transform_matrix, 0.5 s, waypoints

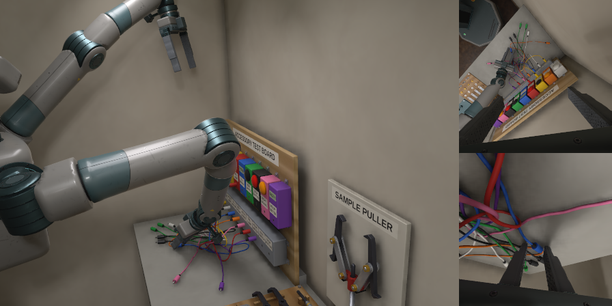R 559 11 880, -8 70 -71, -99 -11 -1, 33. L 698 88 1485, 13 -19 -97, 82 57 0, 128. Base. Camera -49 -1100 1572, 59 76 -28, 78 -62 -6
right matrix: 0.085 -0.993 -0.077 0.559 -0.703 -0.115 0.702 0.011 -0.706 -0.005 -0.708 0.880; gripper: 0.033
left matrix: -0.558 0.820 0.131 0.698 0.797 0.573 -0.189 0.088 -0.230 -0.001 -0.973 1.485; gripper: 0.128
base: 0.000 0.000 0.000

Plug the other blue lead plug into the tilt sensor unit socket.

right matrix: 0.085 -0.993 -0.078 0.559 -0.703 -0.115 0.702 0.012 -0.706 -0.005 -0.708 0.880; gripper: 0.000
left matrix: -0.558 0.820 0.131 0.698 0.798 0.573 -0.188 0.088 -0.230 0.000 -0.973 1.485
